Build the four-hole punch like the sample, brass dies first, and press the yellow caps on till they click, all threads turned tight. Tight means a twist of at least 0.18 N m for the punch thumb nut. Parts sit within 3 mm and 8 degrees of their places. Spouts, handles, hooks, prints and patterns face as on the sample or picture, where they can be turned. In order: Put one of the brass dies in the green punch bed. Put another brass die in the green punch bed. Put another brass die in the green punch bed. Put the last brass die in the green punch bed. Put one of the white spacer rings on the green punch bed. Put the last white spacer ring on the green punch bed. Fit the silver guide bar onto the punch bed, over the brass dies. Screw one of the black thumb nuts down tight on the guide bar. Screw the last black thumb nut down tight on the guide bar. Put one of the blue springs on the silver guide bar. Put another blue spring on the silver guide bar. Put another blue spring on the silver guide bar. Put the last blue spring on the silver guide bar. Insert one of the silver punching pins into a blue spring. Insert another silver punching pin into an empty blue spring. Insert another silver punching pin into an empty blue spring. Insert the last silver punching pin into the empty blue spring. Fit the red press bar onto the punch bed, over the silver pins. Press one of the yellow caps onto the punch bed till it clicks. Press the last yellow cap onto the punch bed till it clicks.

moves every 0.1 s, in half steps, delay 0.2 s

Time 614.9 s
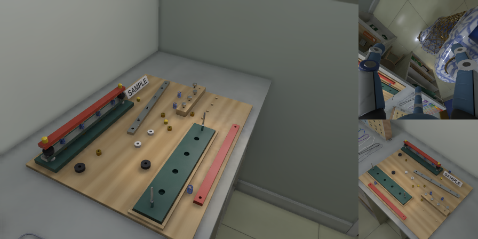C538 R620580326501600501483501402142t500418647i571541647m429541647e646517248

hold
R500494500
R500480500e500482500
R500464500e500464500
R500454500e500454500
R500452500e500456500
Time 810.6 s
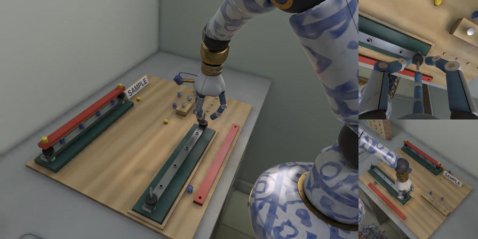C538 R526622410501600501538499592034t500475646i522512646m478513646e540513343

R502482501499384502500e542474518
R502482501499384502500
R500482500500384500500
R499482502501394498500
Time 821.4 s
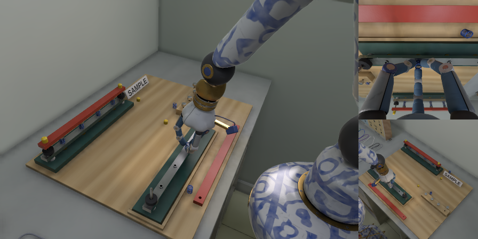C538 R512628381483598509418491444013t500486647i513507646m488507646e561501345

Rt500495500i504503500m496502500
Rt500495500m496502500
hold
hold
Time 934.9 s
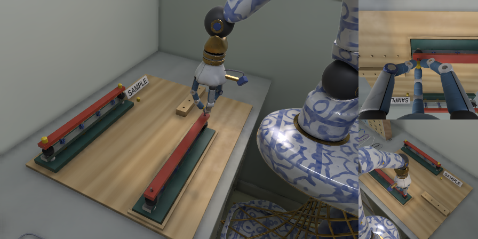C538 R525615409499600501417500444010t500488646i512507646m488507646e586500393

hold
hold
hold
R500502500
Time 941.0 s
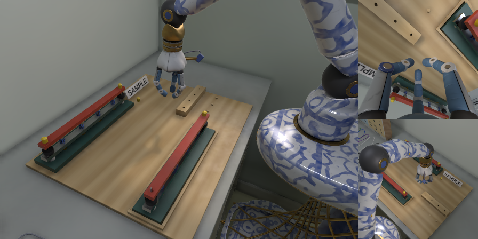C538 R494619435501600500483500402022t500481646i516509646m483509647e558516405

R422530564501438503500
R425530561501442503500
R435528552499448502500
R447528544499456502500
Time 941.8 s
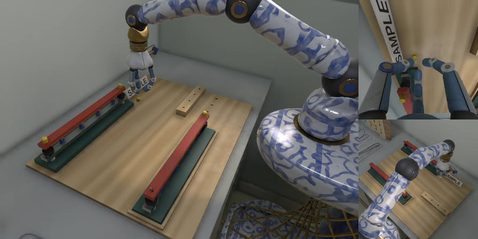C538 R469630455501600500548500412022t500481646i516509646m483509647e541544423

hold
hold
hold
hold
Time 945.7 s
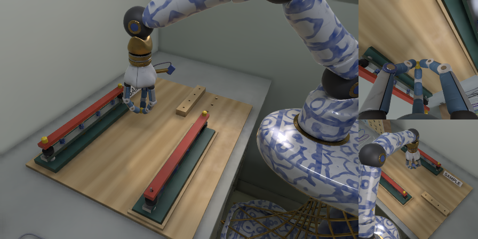C538 R478617401500600501480501402010t500486646i511506646m488507646e552522391

R519490389498538499500e520494441
R518492391498538499500
R518492391500538500500
R518494391500538500500
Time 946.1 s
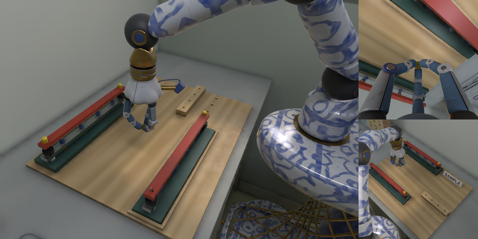C538 R482615378500600501453501412010t500486646i511506646m488507646e557520378

R520496392498538499500
R520498392498538499500
R518500398500538500500
R516502408500534500500
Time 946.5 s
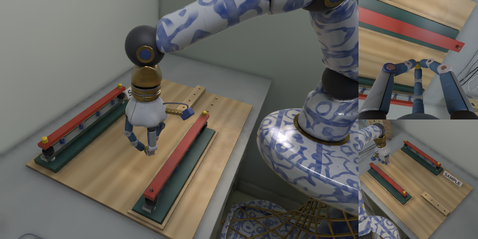C538 R486614356500600501431501428010t500486646i511506646m488507646e561521368

R513506421498528499500
R511508444498520499500
R505510464
R503508480
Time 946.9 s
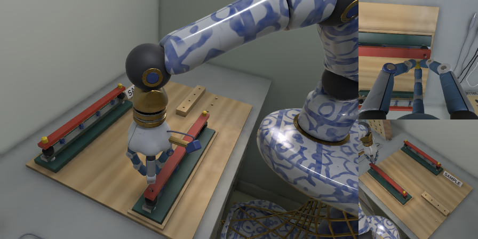C538 R489615339500600501418501443010t500486646i511506646m488507646e562524360

hold
hold
hold
R500500500
hold
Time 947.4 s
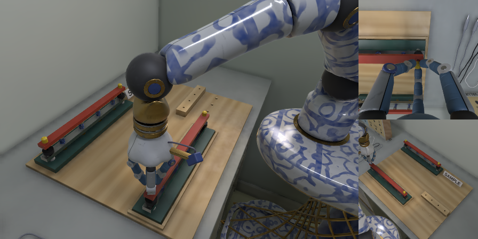C538 R489616336500600501417500444010t500486646i511506646m488507646e562525359

R500500500500502500500
hold
Rt500506497i494496497m506496497
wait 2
R500502500
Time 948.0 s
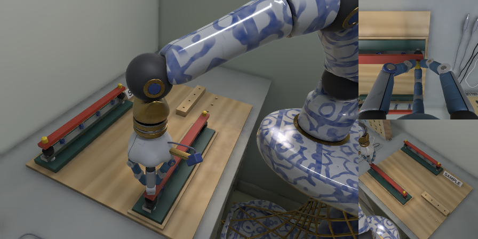C538 R489617336500600501417500445010t500487646i511505646m488507646e562525359

R500506500t500505498i495497497m505496497e503504493
R500508500t500504498i496498498m504497498
R500508500
R500510500
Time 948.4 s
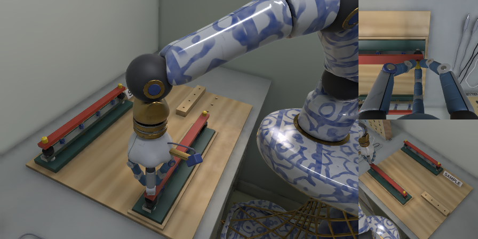C538 R489617336500600501417500445010t500487646i511506646m488507647e562526358

R500510500i497497498
R500508500
hold
hold
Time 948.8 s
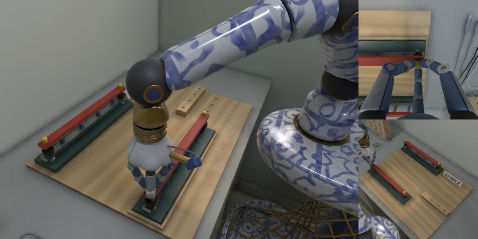C538 R489619336500600501417500445010t500487646i511506646m488507647e562527357

Rt500506497i493496496m507495496
Rt500513494i485491491m515490491
Rt500520489i476487483m524485483
R500504500t500522486i474485480m527484479
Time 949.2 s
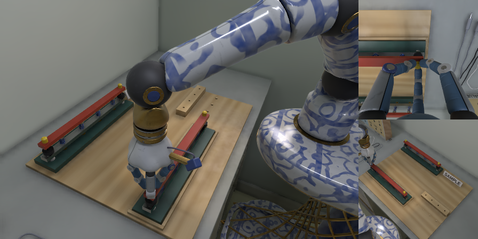C538 R489620336500600501417500445010t500487646i511505646m488507646e562527357

R500508500t500521487
R500512500t500522486i473485479m528483478
R500516500t500525484i470484475m531481474
R500520500t500527482i467482471m534479470
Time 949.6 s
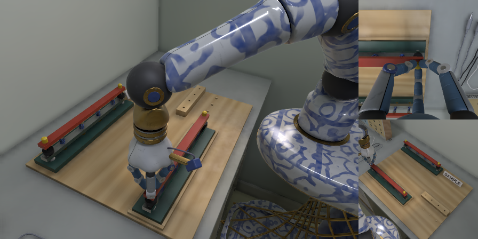C538 R489620336500600501417500445007t500488645i510505645m489507646e562527357

R500524500t500528480i466482469m535478467
R500526500i466482468m535479467
R500526500t500527481i466484470m535479468
R500530500
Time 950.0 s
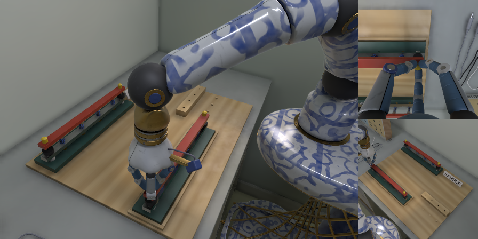C538 R489621336499600501417500445006t500489645i509501644m490507645e561527357

R499532497t500525483i465489471m529475471
Ri470494476m525473473
Rt500523485
hold
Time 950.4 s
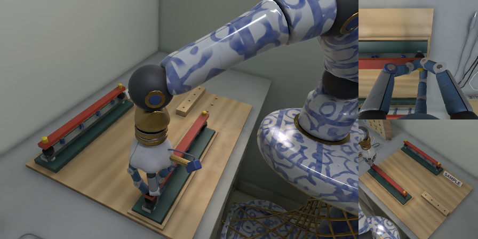C538 R489622338499600501416500445005t500493642i507492640m499514642e561527357

hold
R497502497
hold
Rt500523484
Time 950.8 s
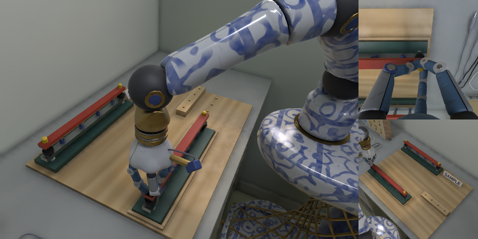C538 R489622338500600501416501445006t500493642i507492641m501515642e561527358

Ri469496475m520473475
Rm519472476
hold
R498500499500500500500i470496475
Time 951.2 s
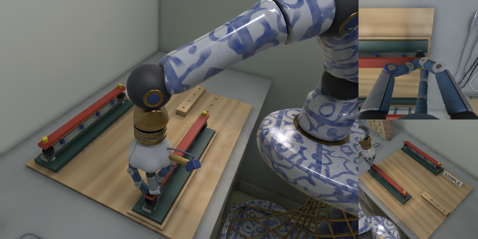C538 R489622338500600501417501445007t500492643i507490641m504514641e561527358

Ri471497475m519472475
Rt500522483
Ri471498476m516472477
R500500500500500500500
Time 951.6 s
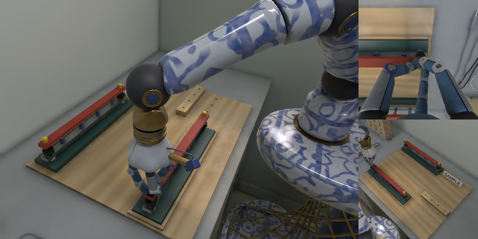C538 R489622338500600501417501445008t500492643i507489640m507514640e561527358

Ri472500476
Rt500521484i472501478m514474478
Ri473502478
Ri473502479
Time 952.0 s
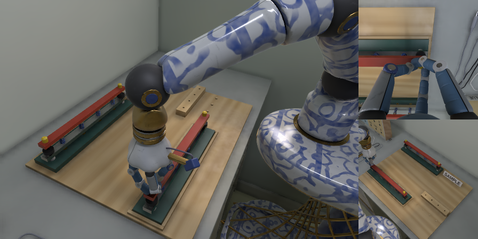C538 R489622338501600502417501445009t500493642i509487638m510513638e561527358

R501500498t500519485i476499480m514477479
R501512492t500510492i483503488m507481487
R502526484t500490505i499513503m489492503
R504526484497500501500t500476513i515522512m473502513
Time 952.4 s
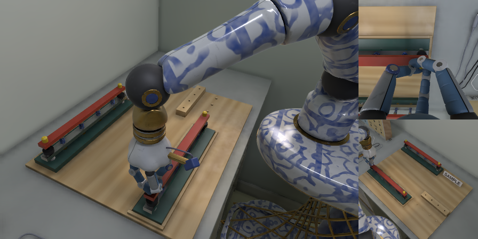C538 R488622339500600502417501445013t500505632i507484633m518510632e561527358

R504524484t500473514i518525513m467505515
Rt500471514i516528514m464504515
Rt500479509i512525511m470503510
R501526498503500499500t500483508i510520510m473504509
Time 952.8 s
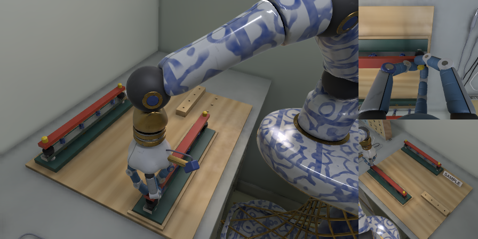C538 R489622337499600500417499445013t500487641i517497641m498512641e561527358

Rt500487507i510518509m474503508
R499530502t500489505i508519508m474502507
Rt500492504i507517506m493498501
R499524502t500500502i498506502m516493495
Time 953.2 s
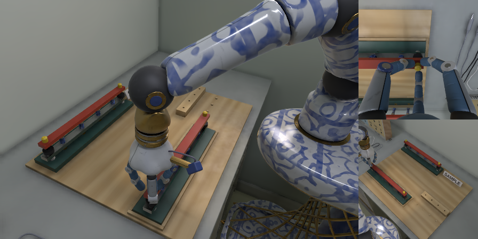C538 R489622336499600500417499444027t500484643i516504644m471514650e561527357

R497516501t500509498i488498495m530487487
R497504501t500518491i476490485m537482477
R497494501t500520488i475487481m529485478
R497484501t500515492i480490486m522488485
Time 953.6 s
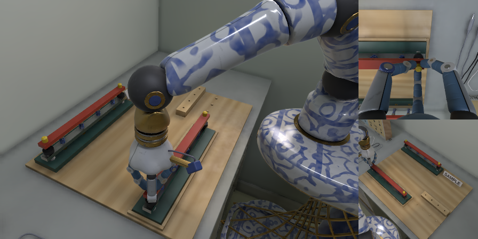C538 R489622336500600501417501445009t500489642i511505642m487506644e561527358

R500478500t500511494i484493490m517491489
Rt500507498i489495495m508497497
R500496500t500501501i497499500m500501501
Rt500501500
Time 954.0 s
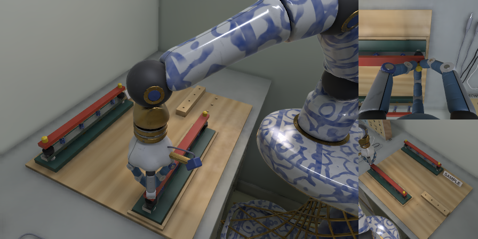C538 R489619336500600501417500445008t500489643i512505643m489505643e562526358

Rt500499500i499500500m499502501
Rt500498500i500501500m498502501
Rt500498501i502501500m497502501
Ri501502501m500501500
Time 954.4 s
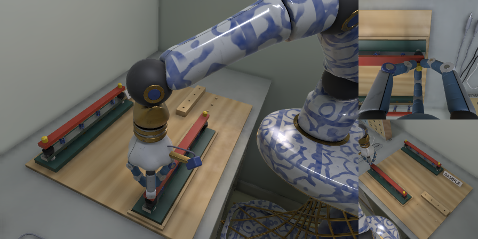C538 R489619336500600501417500445012t500487644i513506644m487507645e562526358

Rt500496501i501502501m500501500
Rt500495502i502502502m498501501
hold
Rt500500501i501500501m499500501
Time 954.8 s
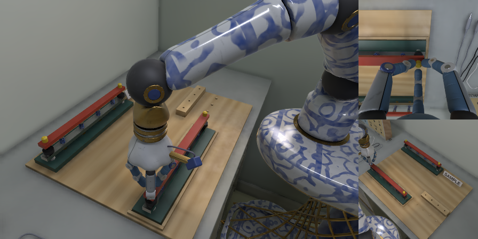C538 R489619336500600501417500445018t500483645i515509645m485509645e562526358

R500502496t500504501i497498501m503499501
R499506491t500505500
Rt500505500i496498500m504498500
Rt500501500i495497500m505497500
Ri495497500m501499500
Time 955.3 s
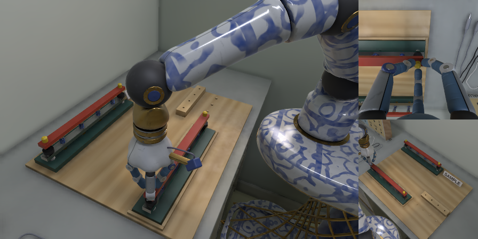C538 R489620335500600501417501445014t500485647i513507647m486508647e562527357

Rt500501499i495497500
hold
R500502500t500513494i487492491m516491491
Rt500516492i483490488m520489488
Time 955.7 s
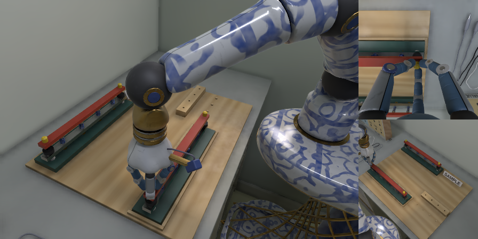C538 R489619335500600501417500445011t500485647i509505648m487508647e562527357

Rt500505498i494497497m507496497
R499500502t500498500i502501501m498501500
Rt500497501i502502501m497501501
R500502504t500497500i503502500m497501500
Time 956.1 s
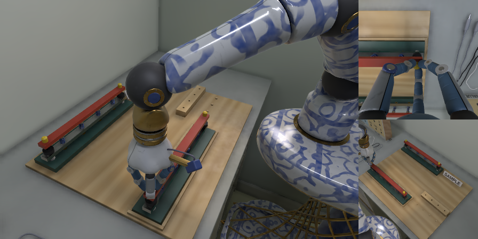C538 R489620335500600501417500445009t500486647i508504647m488508647e562527357

Rt500497500i503502500m497501500
R500500504t500495500i505503500m495502500
R501498503t500498500i506504500m497501500
R501496503m499501500
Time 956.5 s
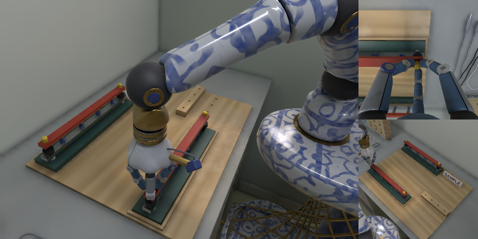C538 R489620336500600501417500445017t500482647i512507647m485509647e562527358

R500490500t500501499i503501499
R500486500i501500499m501500499
R500482500
R500482500
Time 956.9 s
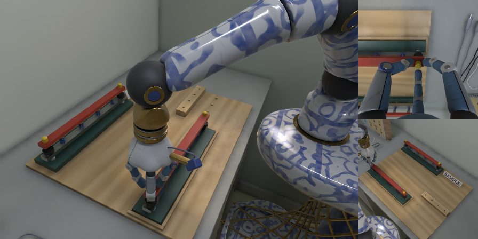C538 R489619336500600501417500445023t500480647i517510647m483510647e562526358

R500486500
hold
hold
hold
